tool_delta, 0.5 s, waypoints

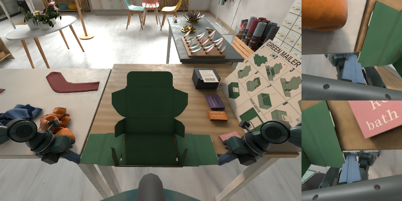R 252 529 243, -47 88 -1, 88 47 -1, 0. L -264 528 248, 47 88 0, 88 -47 -1, 0. Base. Head 0 43. Camera 528, 0 68 73, 100 0 0

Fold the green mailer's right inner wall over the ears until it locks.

R500453454500500500500 L500548454500500500500
